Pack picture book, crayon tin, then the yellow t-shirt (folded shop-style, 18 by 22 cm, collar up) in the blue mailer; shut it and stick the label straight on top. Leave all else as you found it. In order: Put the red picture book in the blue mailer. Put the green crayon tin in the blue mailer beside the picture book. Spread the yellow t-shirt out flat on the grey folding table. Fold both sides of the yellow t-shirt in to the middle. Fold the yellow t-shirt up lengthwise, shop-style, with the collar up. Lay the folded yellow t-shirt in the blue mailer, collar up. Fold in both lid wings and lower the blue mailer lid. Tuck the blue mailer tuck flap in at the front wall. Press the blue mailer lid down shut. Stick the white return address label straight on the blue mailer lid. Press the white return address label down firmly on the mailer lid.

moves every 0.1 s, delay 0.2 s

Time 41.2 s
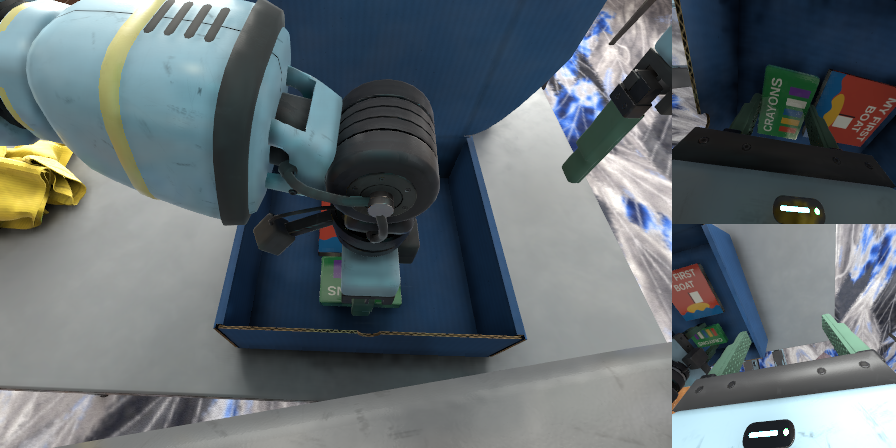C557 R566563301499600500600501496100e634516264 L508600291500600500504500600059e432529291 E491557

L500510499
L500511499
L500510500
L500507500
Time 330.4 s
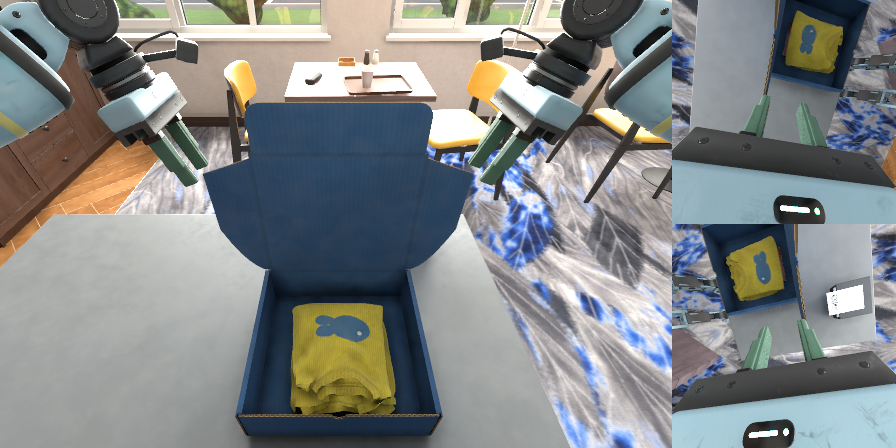C541 R553572357464593497500503600038e606549295 L449572357536593496500496400039e394549296 E500541

R498504514500500501500 L502504514
L502502508
R500501502
L500499500500500500500
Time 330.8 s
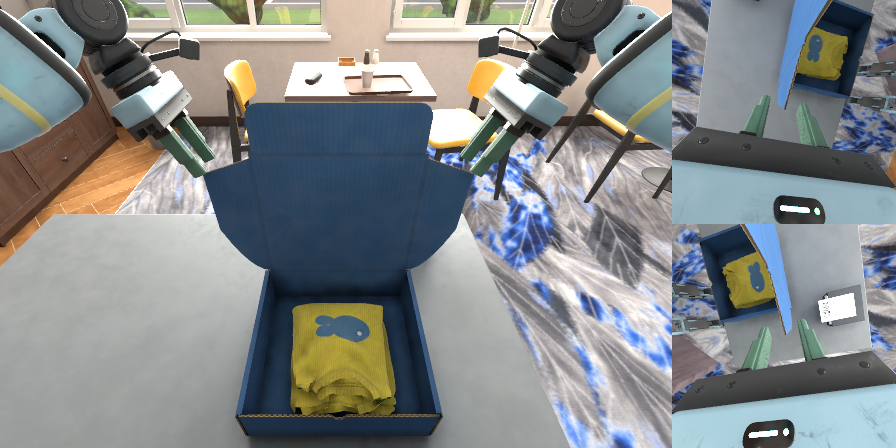C541 R552574365457590497501504600038e600549298 L449573366542591497500497400039e399549299 E500541

hold
hold
R498503499501500500497 L502504498500500500497
R496507497501500500492 L504508497501500500491
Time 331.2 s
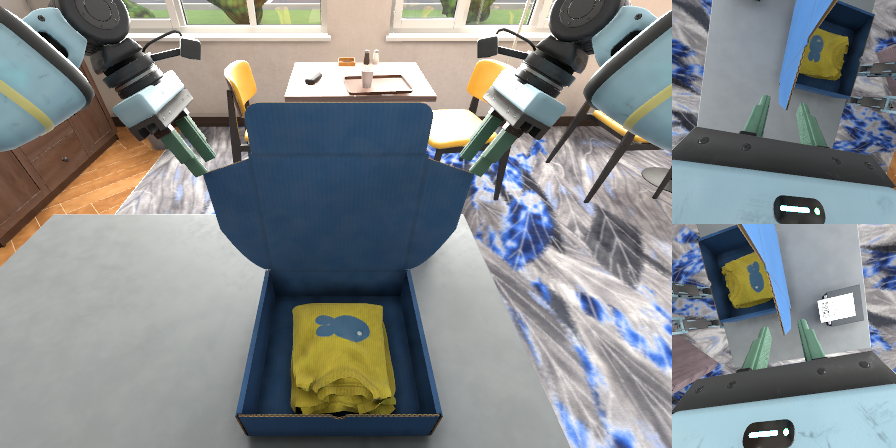C541 R552574366458591497501503600038e600549298 L449573366542591497500497400039e400549300 E500541

R494512497 L506512496
R493514498501500500492 L507513497501500500492
R492516499 L507515499
R493515499500500500496 L507515500500500500497
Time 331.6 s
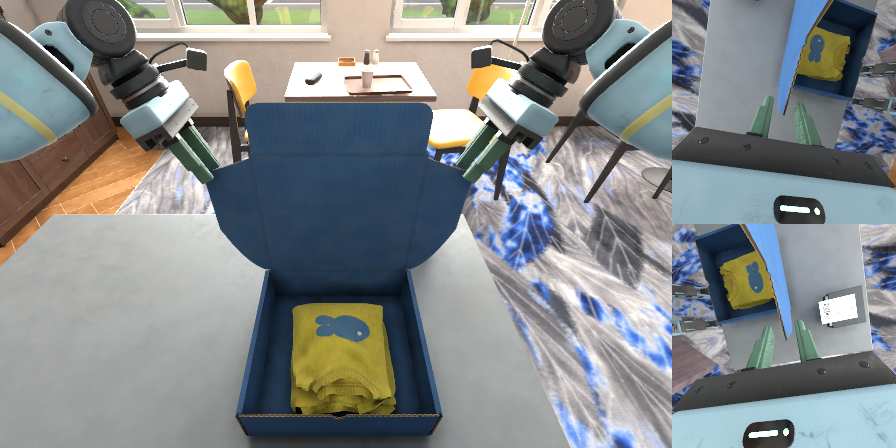C541 R550578365458591498501502600024e601551298 L451577365542591498500498400023e399551299 E500541

R495511500 L506511500
R496508500 L504508499
R498504500
L500501500
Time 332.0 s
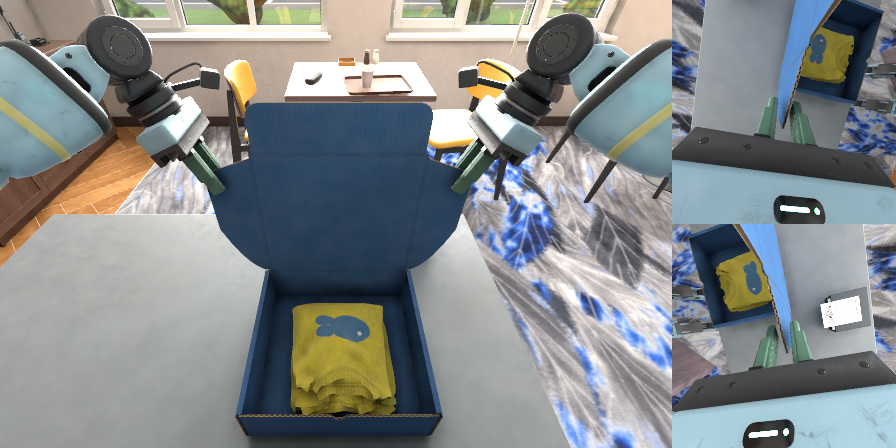C541 R548583364458591499501502600019e601555298 L454582365542591498500498400019e399555299 E500541

hold
R500500500500500500488 L500500500500500500488
L500500500
hold
hold
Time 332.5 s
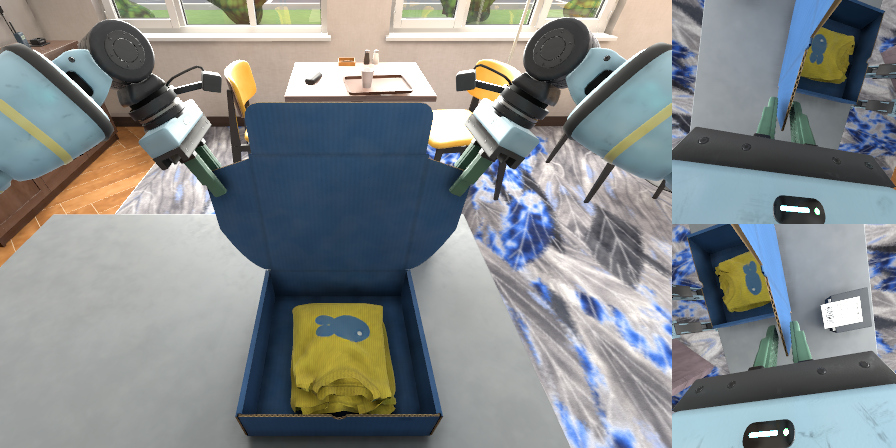C541 R548585364458591499501502600018e601556298 L454583365542591498500498400015e399556299 E500541

L500500500500500500497
hold
hold
hold
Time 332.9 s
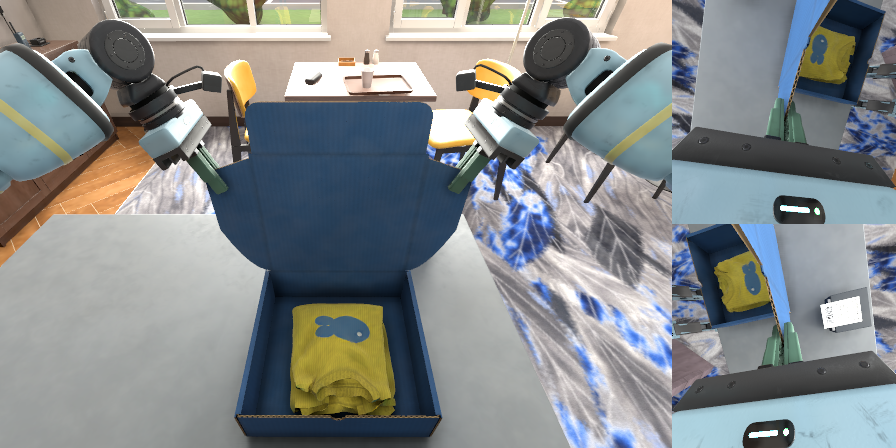C541 R548585364458591499501502600004e601556298 L454583365542591498500498400003e399556299 E500541

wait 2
R500500498500503500500 L500500498500497500500e495498498
R500500496500506500500e508498496 L500500497500494500500e492498496
R500500495500509500500 L500500495500491500500
R499500495500511500500 L500500495499488500500
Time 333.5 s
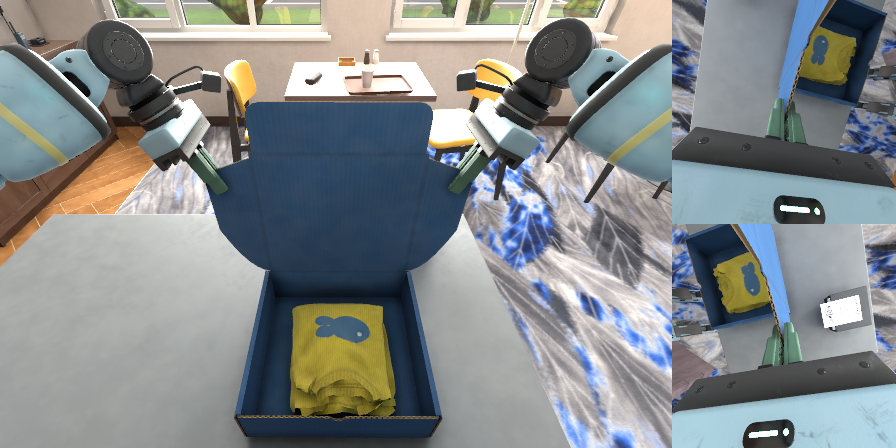C541 R548584364458591501504501600003e602556297 L454583364542591500503499400003e398555298 E500541

R499500494500513499500 L501500494499486500500
R499500494500515499500 L501500494500485500500
R498500493500515500500 L502500493500484500500
R498500494500515500500 L502500494499484500500
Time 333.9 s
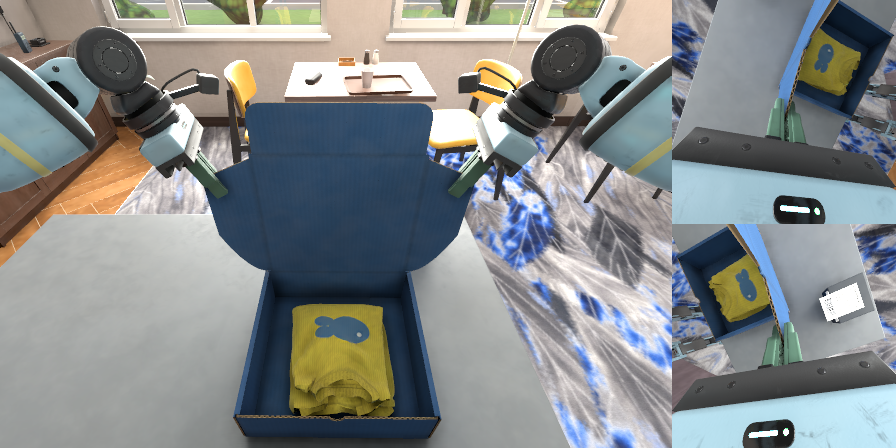C541 R547585362459591508522501598004e607556294 L454583362541591508521499402003e393556296 E500541

R497500494500515500500 L503500494499485500500
R497500494500516500500 L503500494499485500500
R496500494500516500500 L503500494499484500500
R496500495500515499500 L504500495499484500500
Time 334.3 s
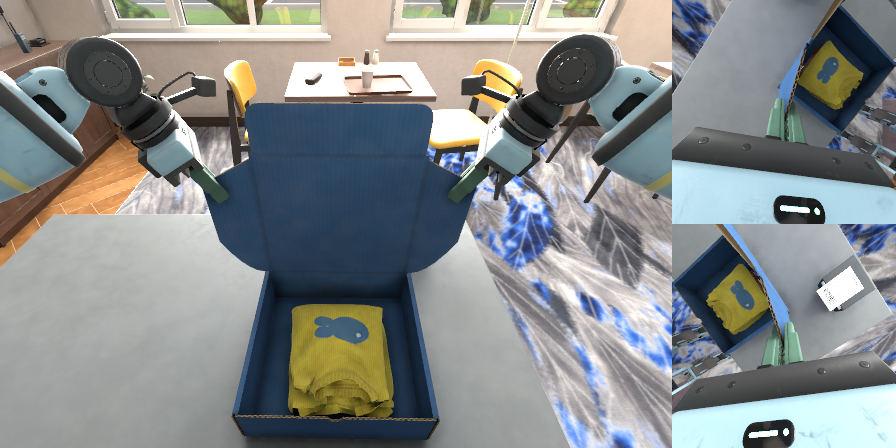C541 R546585359462591517543501590004e611557291 L455583359538591517542499409003e388557293 E500541

R496500495500515499500 L504500495499485500500e496496498
R495500496500515500500e503496498 L504500495500485500500
R495500496500516500500 L505500495500485500500
R495500496500516499500 L505500496499485500500
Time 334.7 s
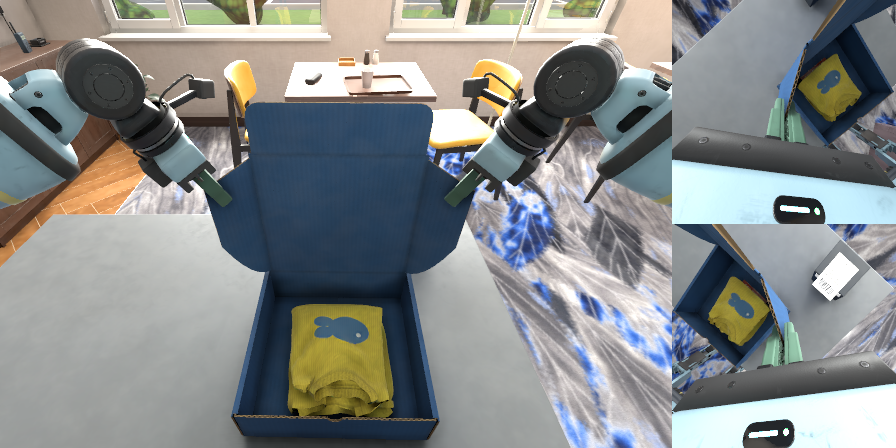C541 R545584356467591525562501578004e613557289 L457583357533591525562499421003e386556291 E500541

R495500496500514499500 L505500496499486500500
R496500497500511499500 L504500496500488500500
R497500498500509500500 L503500497500491500500
R498500499500506500500 L503500499500494500500
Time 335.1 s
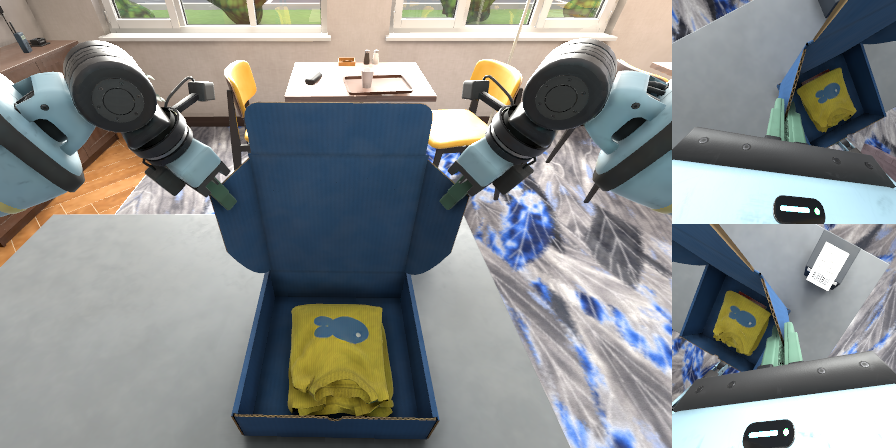C541 R543584355473591531578501563004e614556289 L458583355527591531577499437003e386555291 E500541

R499500500500503500500
R499500500 L501500500
hold
hold
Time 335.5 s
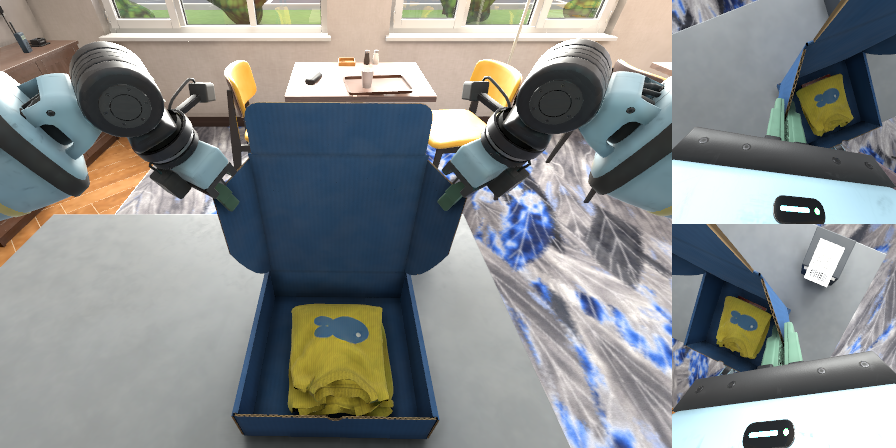C541 R542584354476591533582501557004e613556290 L459583355524591533582499443003e387555291 E500541

R499500500500504499500 L502500499499497500500
R497500499500507499500 L503500499500494500500
R496500498501510500500 L504500498500491500500
R495500498501512500500 L505500498500488500500
R495500498500514499500 L506500498500486500500
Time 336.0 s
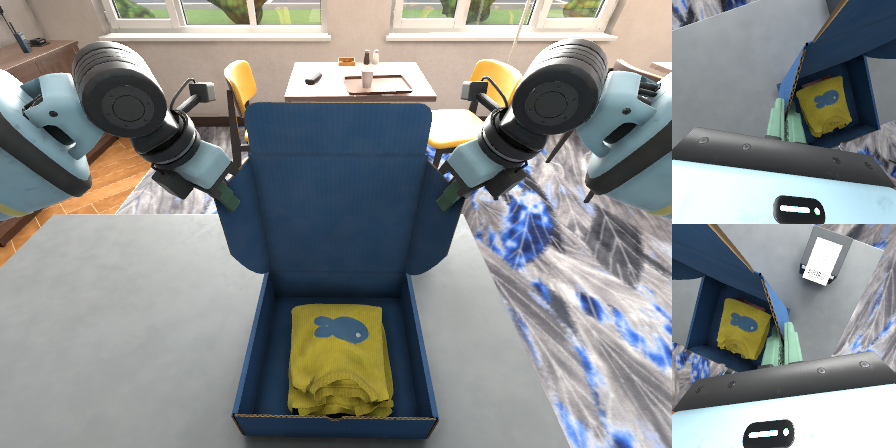C541 R542584354478591534585501553004e612556290 L460583354522591534584499446003e387555292 E500541

R494500498500515499500 L506500498500486500500
R494500498500515500500 L506500498500486500500
R494500499500515500500 L506500498500485500500
R494500499500515499500e490494507 L507500498500485500500
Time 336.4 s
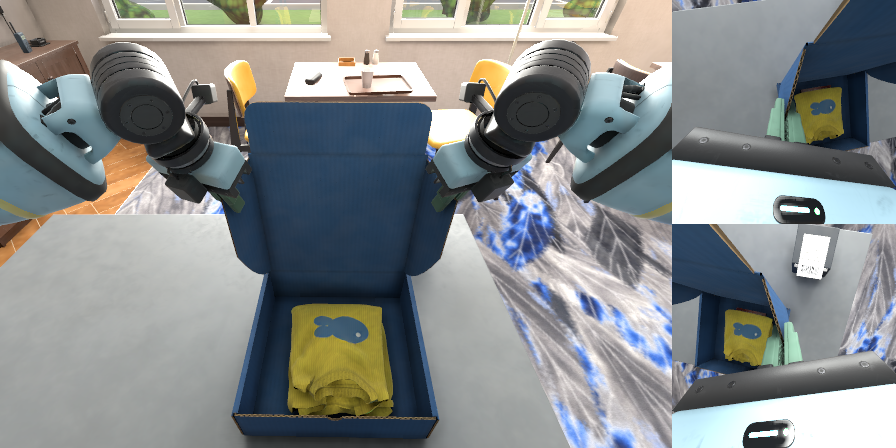C541 R539584353485591538593500536004e610555292 L462583353515591538593499464003e390554294 E500541

R493500499500515499500 L507500499500485500500e512494507
R494500499500515500500 L507500500500485500500
R494500500500516500500 L506500500500485500500
R494500500500516499500 L506500500500485501500
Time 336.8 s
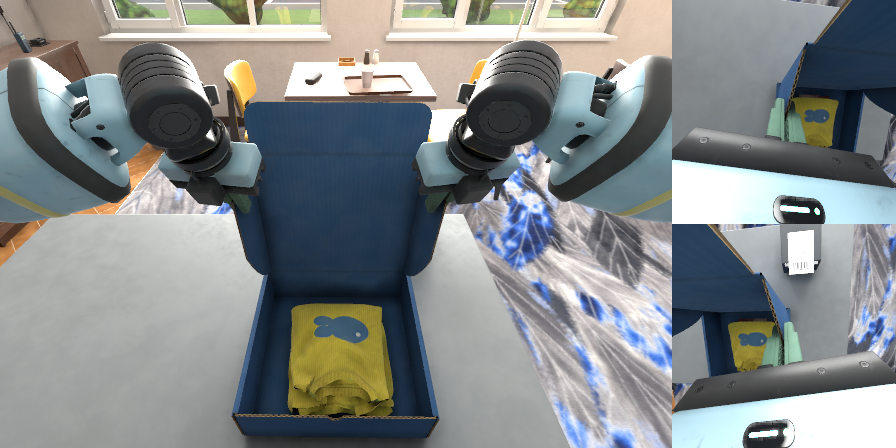C541 R537584352494591540599500514004e606553295 L465583353506591540599500486003e394553297 E500541

R493500500500515499500 L506500500500485501500
R494500501500515499500 L506500500500486500500
R494500501500515499500 L506500501500485500500
R494500501500515500500 L506500501500485501500
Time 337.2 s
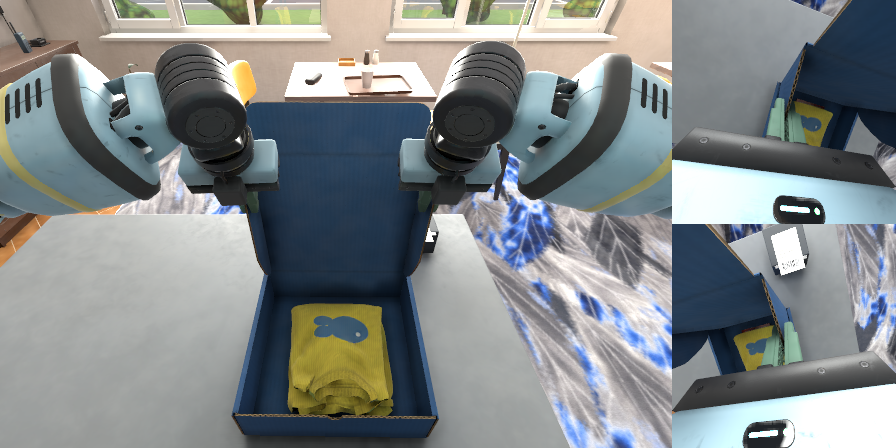C541 R534585352504592540600500491004e600553299 L467583353496592540600500509003e401552300 E500541

R494500501500515500500e486491506 L506500502500485501500
R495500502500514499500e488485505 L506500502500487501500e513490505
R495500502500512499500e489484504 L504500502500488500500e511484504
R497500501500509499500e492487502 L503500501500491500500e508489502
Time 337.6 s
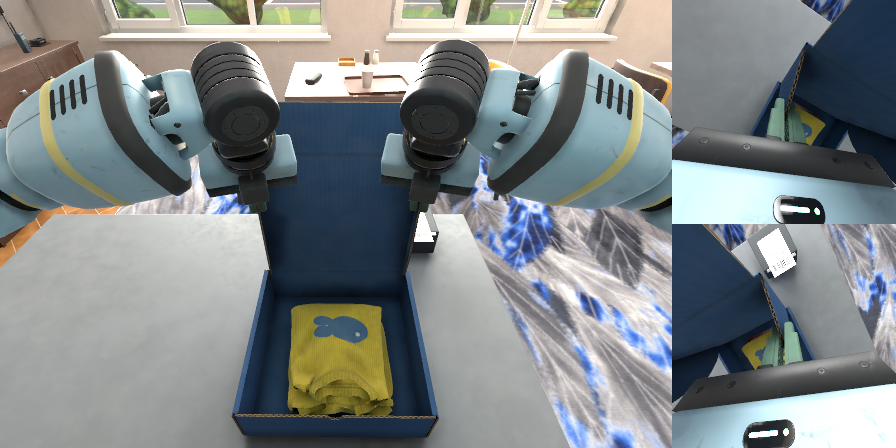C541 R531584353512592538595500469005e593551301 L470583353487592538595500530003e408552303 E500541

R498500501500506500500 L502500501500494501500
R499500501500504500500
hold
L500500500501499500500
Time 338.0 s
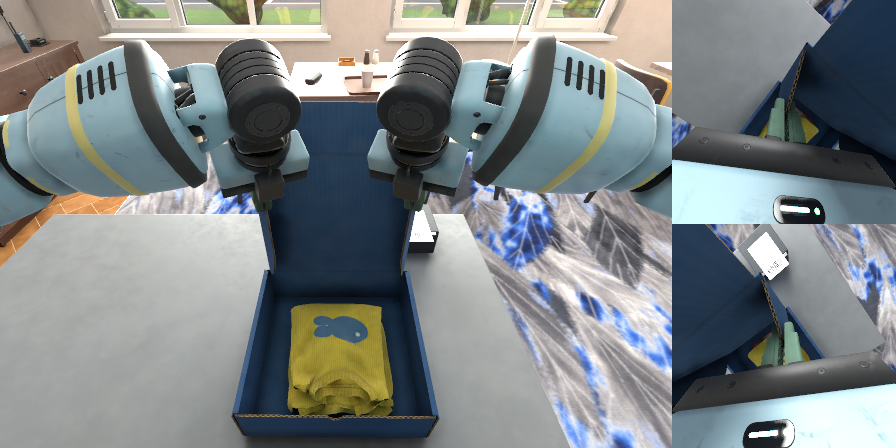C541 R530584353518592536590499457004e589546303 L472583354482592536590501543003e411547304 E500541

hold
hold
R501500500500499499510 L499500500500500501512
R502500500500498499522 L499500500500502501524
R502500499500495500500e506496498 L498500499500505500500
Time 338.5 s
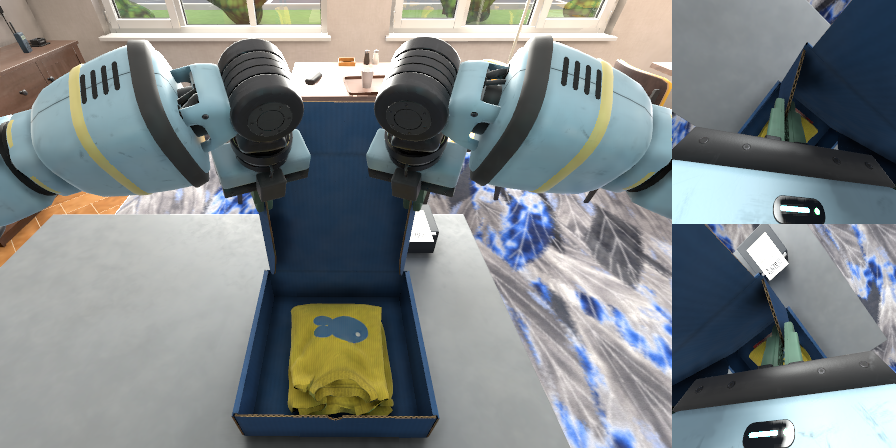C541 R529584353518591536590500456004e589546303 L472583354482592536590500543003e412547304 E500541

R502500498500492500511 L497500499500508500519
R504500498500489500500 L496500498500511500500
R505500498500487500510 L495499498501513500509
R506500499500487501500 L495499498500513499500
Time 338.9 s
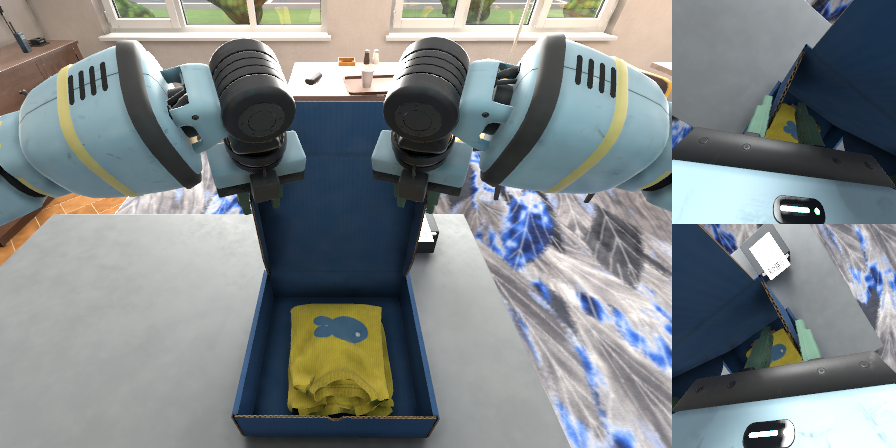C541 R531584353516591537593499463038e592545302 L471583353484592537593501537039e409547303 E500541

R505500498500487501504 L495500499500513499504
R505500499500488500500 L495500499500512500500
R504500500500490500500 L496500499500509500500
R502500500 L498500500500505500500
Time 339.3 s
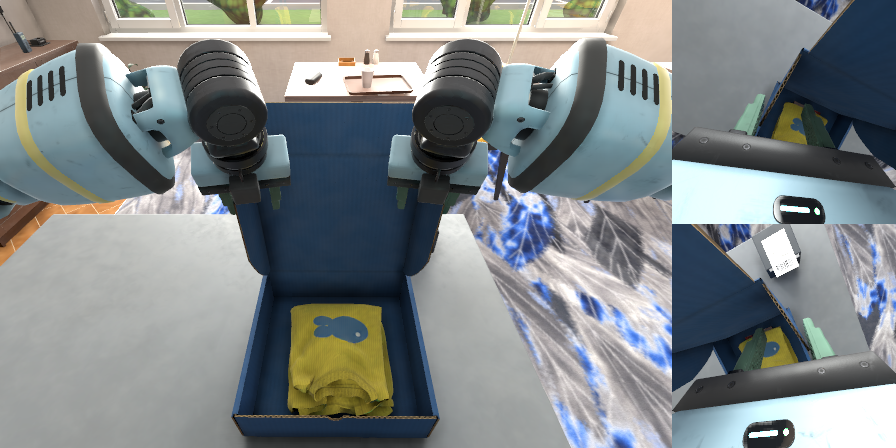C541 R533584352508591540598500482052e598546299 L469583352493591540598500517052e403548301 E500541

hold
hold
hold
hold
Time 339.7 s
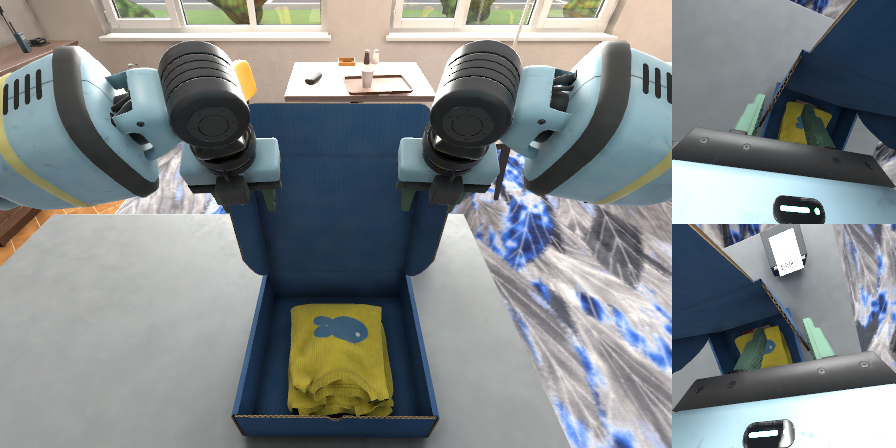C541 R534584352504591541600500490053e601546298 L467583352496591541600500509052e400549299 E500541

R500500501 B499500500
R500500502 L500501502 B498500500
R500500503 L500501503 B497500500
R500500505 L500500505 B495500500
R500500507 L500500507 B493500500
R500500508 L500500508 B492500500
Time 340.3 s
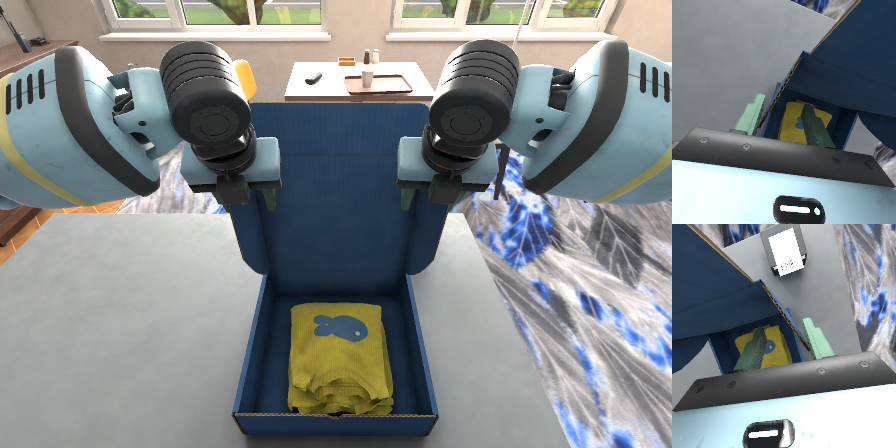C541 R534584353504591541600500490052e600546298 L467583353496591540600500509052e400549300 E500541

R500500509 L500500509 B491500500
R500500511 L500500511 B489500500
R499500512 L500500512e505496502 B488500500
R499499512 L500499513 B487500500
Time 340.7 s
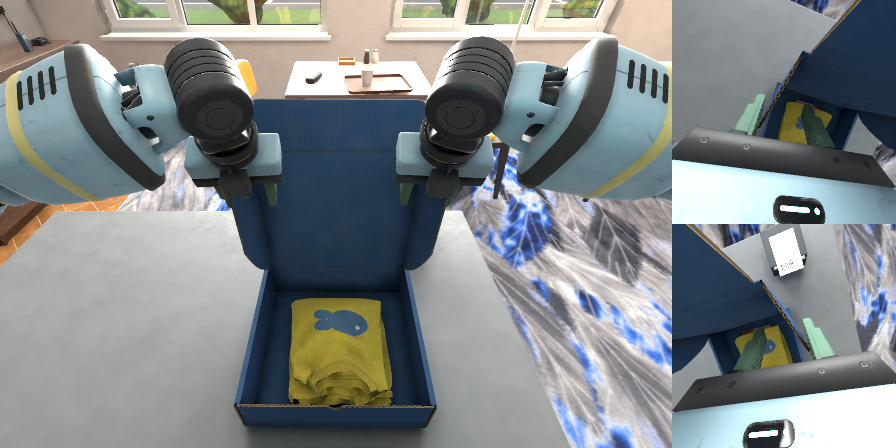C541 R534584356504591541600500490052e599547298 L467583357496591540600500509052e402549300 E500541

R500499514 L500499514 B486500500
R500500515 L500500515 B485500500
R500500515 L500500515 B484500500
R499500515 L501500516 B484500500
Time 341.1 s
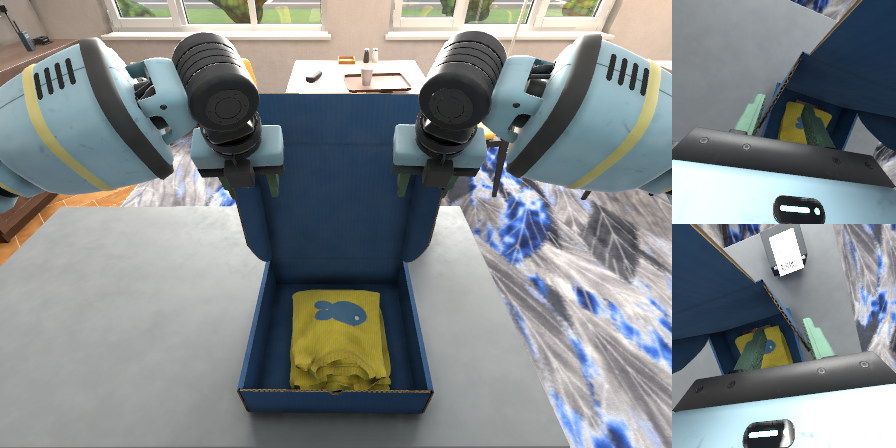C541 R534584362504591541600500490052e596547300 L467583362496591540600500509052e404548301 E500541

R500500516e491496503 L500500516 B484500500
R500500517 L500500517 B484500500
R500500516 L500500516 B484500500
R499500516499500500500 L500500516 B484500500
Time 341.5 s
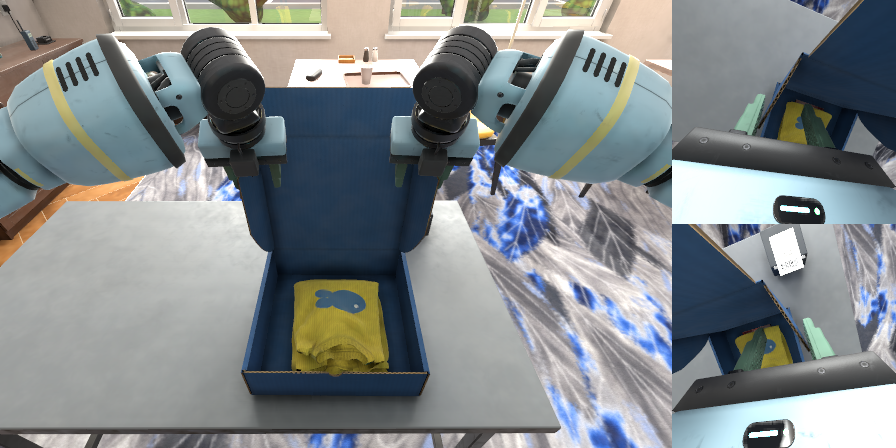C541 R534584369504591541600500490052e593546301 L468583369496591540600500509052e408548303 E500541

R499500516 L500500516 B484500500
R500499515 L500500515 B484500500
R500500514 L500500514 B485500500
R500500513 L500499514 B487500500
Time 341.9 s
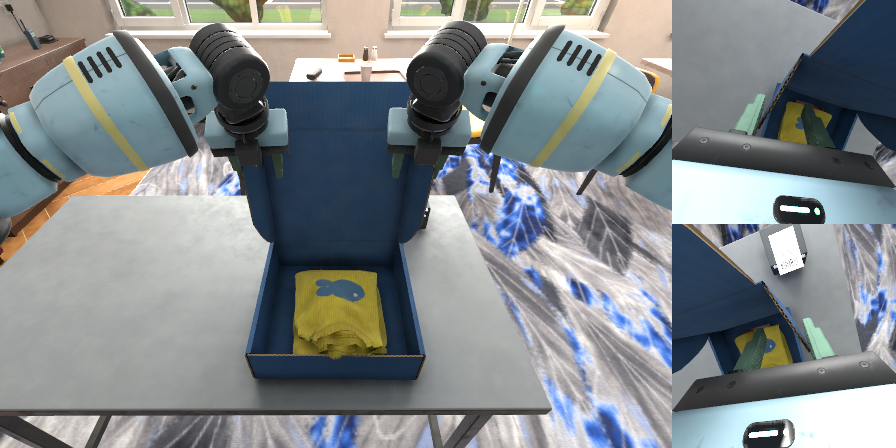C541 R534585376504592540600500490053e588546303 L467583377496592540600500509052e412548304 E500541

R499500513 L500499513 B488500500
R500500512 L500500512 B489500500
R500500510 L500500510 B490500500
R500500509 L501500509 B491500500
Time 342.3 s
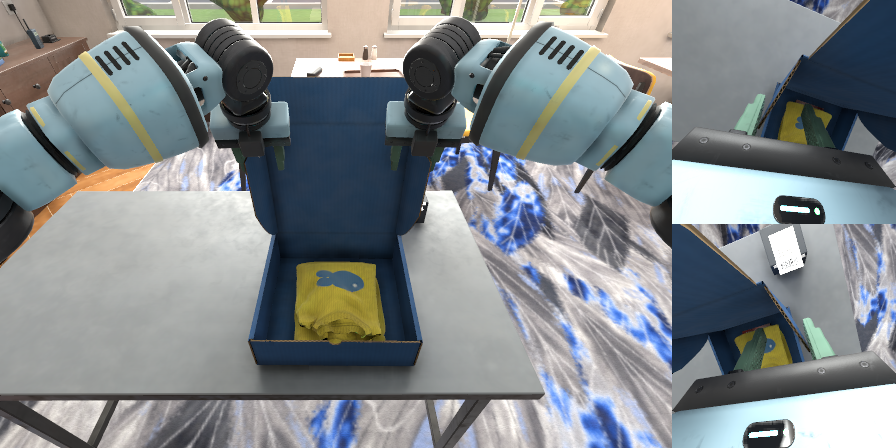C541 R534585382504592540600499490053e583546304 L468583383496592540600500509052e417548305 E500541

R499500507 L500500507 B492500500
R499500505 L500500506 B494500500
R500500504 L500500504 B496500500
R500500503 L500500503
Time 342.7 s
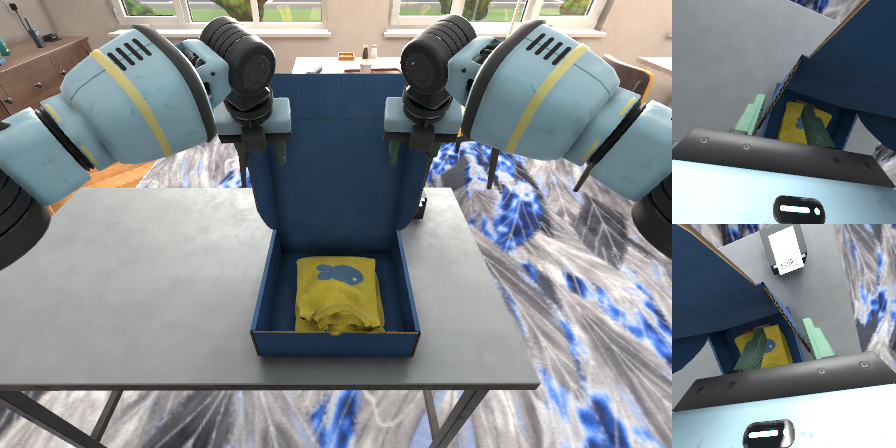C541 R534585386504592540600499490053e580546305 L468583386496591540600500509052e420548306 E500541

hold
hold
hold
R500500500
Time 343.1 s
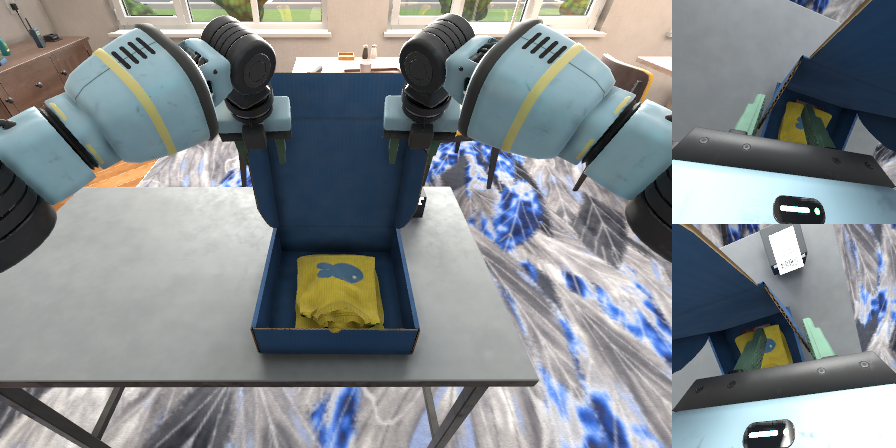C541 R534584387504591540600499490052e579546306 L468583388496591540600500509052e421548307 E500541

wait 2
E500498
E500491
E500484
E500485
hold
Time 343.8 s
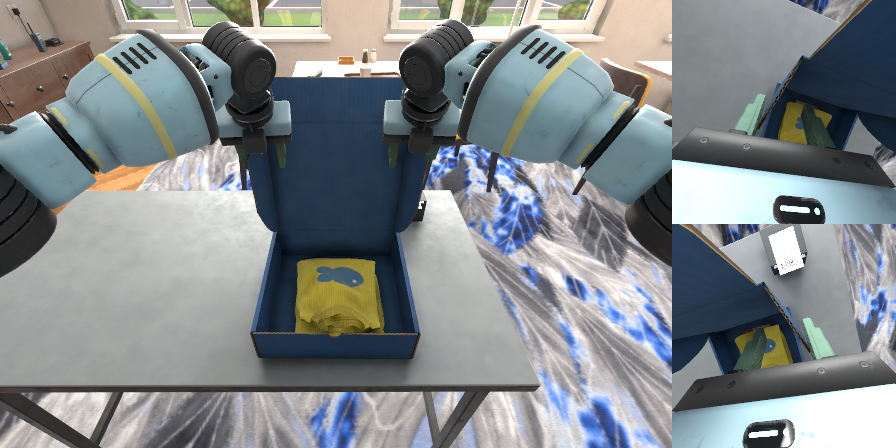C540 R534585387505591540600499490052e579546305 L468584387496591540600500509052e421548306 E500540

hold
hold
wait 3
R498503497498500500490 L498502497498500500490
R496505494496499501478 L497504494496500500478
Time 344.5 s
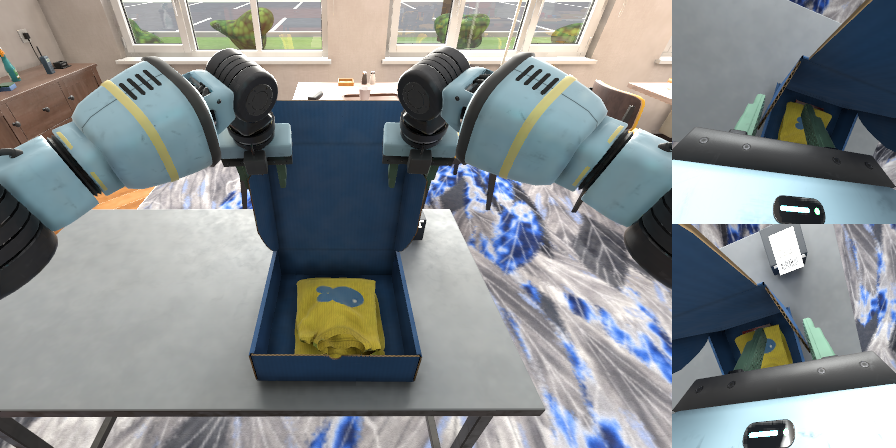C538 R534586387505591540600499490052e579547305 L468585387496591540600500509052e421549306 E500538

R495504495494500501500 L498504495494499499500
R497502497492502501484 L500503497492498499486
R498501498491502501500 L501501498491498499500
R499501498491502501494 L502500498491498499494
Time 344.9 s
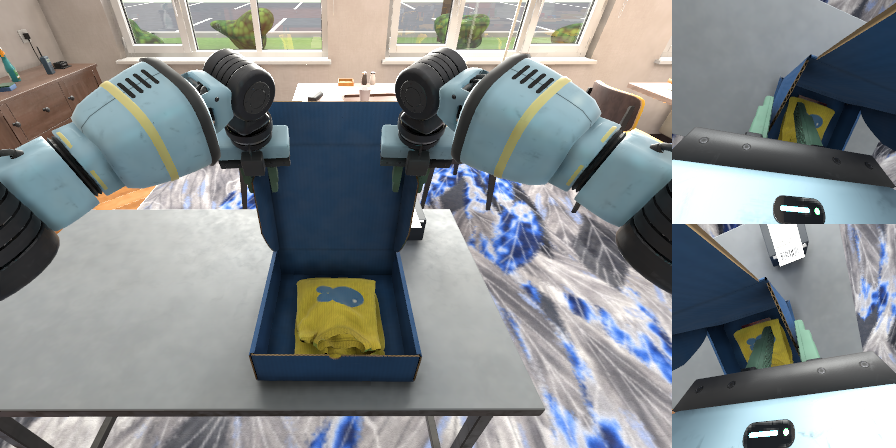C538 R533587385504594534599500490024e577547306 L467586385497594534600500510024e422549306 E500538

R498501498493502501500 L502500499493498499500
R498500498495502501500 L502500499495498499500
hold
R500499500499501500500 L501500499499499500500
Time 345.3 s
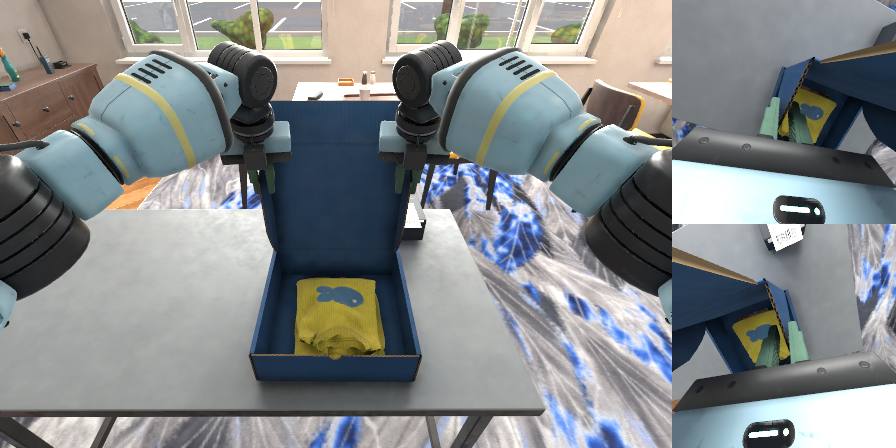C538 R532587384503597522599500487014e570546306 L467586385497597522599500513014e429547307 E500538

hold
R499500500500500500492 L500500500500500500492
L500500500
hold
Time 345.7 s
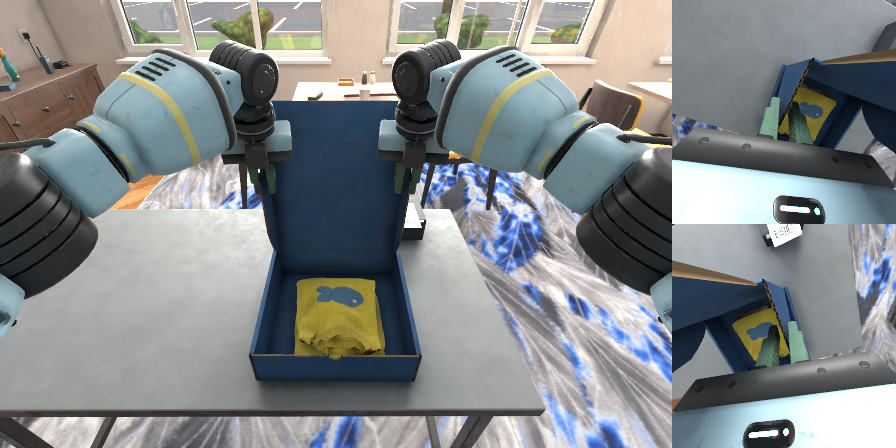C538 R532587384503598520599500486013e568546307 L468586384497598520599500514014e431547307 E500538

hold
R500500500
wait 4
R499500501 L499500501
hold
hold
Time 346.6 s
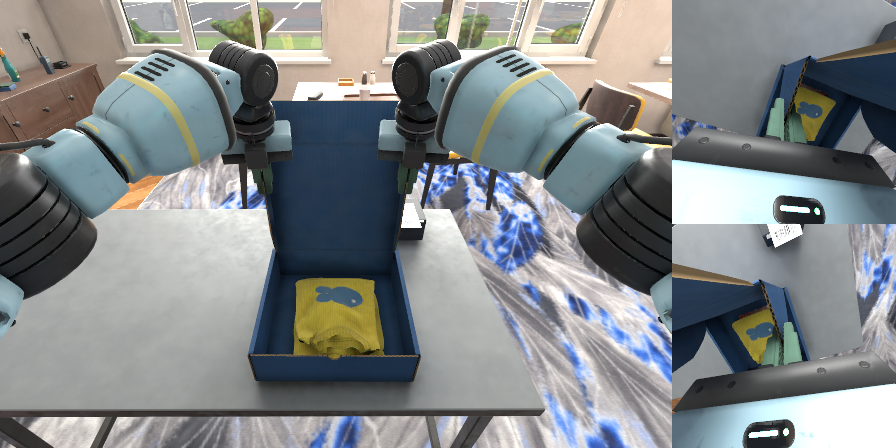C538 R532587384503598520599500486003e568546307 L468586384498598521599500513003e431547307 E500538

hold
hold
R499501498502502499500 L501501498502498501500
R498503494505504499500 L502503493505496501500
R498505488508504500500 L502505488508496500500
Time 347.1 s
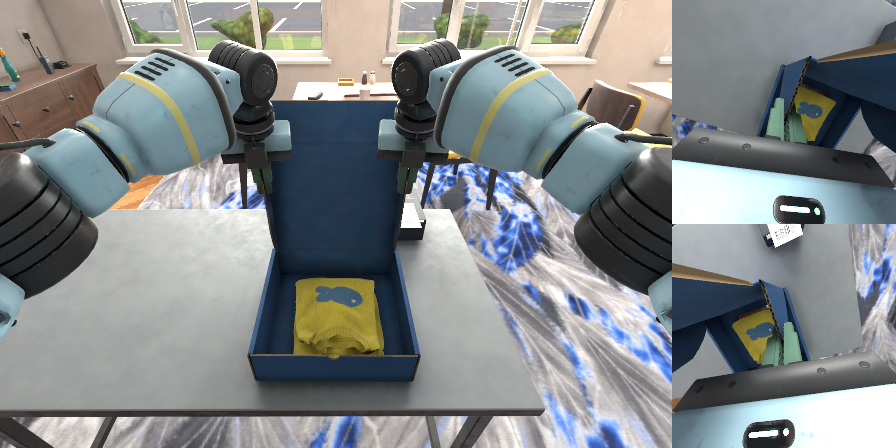C538 R532587384503598520599500486003e567546307 L467586385498598520599500513004e431547307 E500538

R500507484510503500500 L501507483510497500500
R501509481512502500500 L500509480511499500500
R501510480512501500500 L500511479511500500500
R501512480512500500500e530507491 L500512479512500500500e470509491
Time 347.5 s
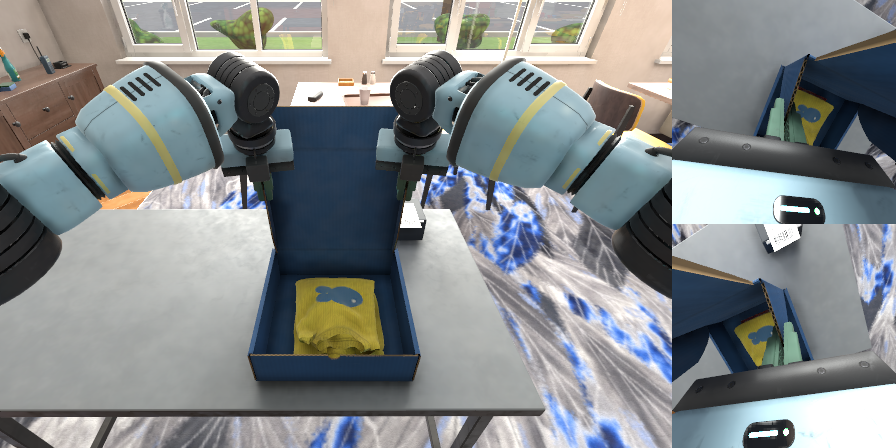C538 R531589380504595531598502481003e579549305 L468588380496595531598498518003e420551306 E500538

R501513481512500499500 L501513479512499500500e473508490
R502514482513501499500 L500515480512500500500
R502515482512501500500 L500515481512500500500
R502515485511501500500 L500515483511500500500
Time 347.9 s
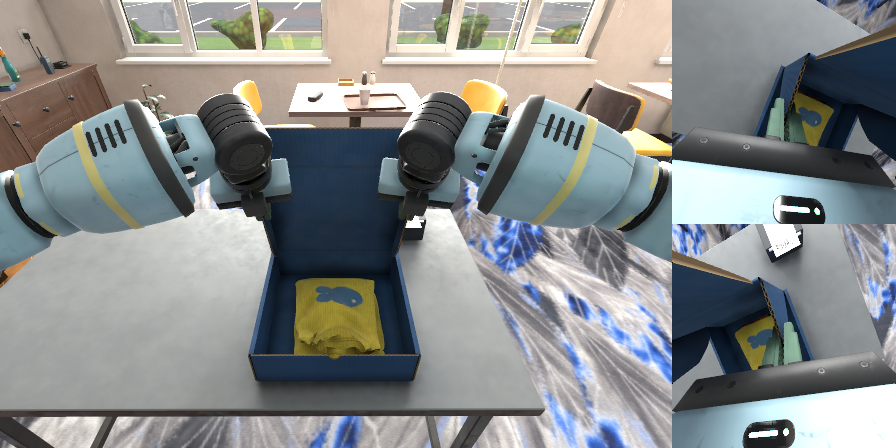C538 R531593371504587549598505482004e593553301 L468592371496587549598495518003e406555302 E500538

R501513488509501500500 L501513487509500500500
R501510491507501500500 L501510491506500500500
R501507495505500500500 L501507494504500500500
R500504498 L500504497502500500500
